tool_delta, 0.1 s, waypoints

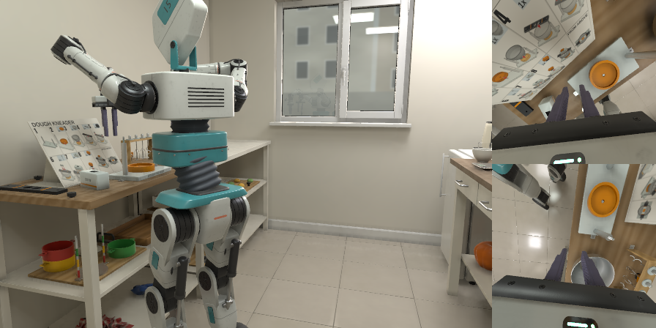R -345 98 1878, -4 100 4, -95 -5 32, 36. L -608 126 1675, 2 100 0, 76 -1 65, 28. Base. Camera 1189, 0 16 99, 100 0 0

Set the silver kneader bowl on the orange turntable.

R454515532498498532500 L490445490501500461500 B500500500
